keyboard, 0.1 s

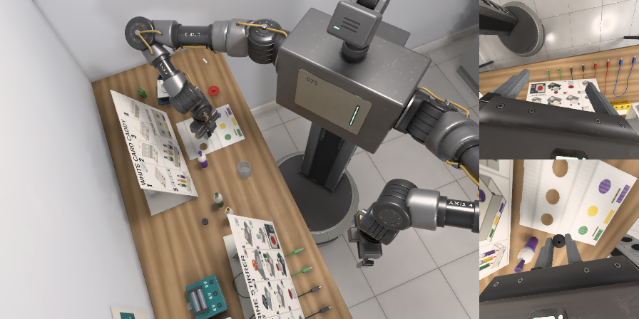R -196 1237 684, 2 100 2, 59 -2 80, 24. L 264 1011 206, 0 100 0, -2 0 -100, 110. Base. Camera 1338, -5 91 42, 100 6 0

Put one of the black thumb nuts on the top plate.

R> a13 r1 w19 q3 x24
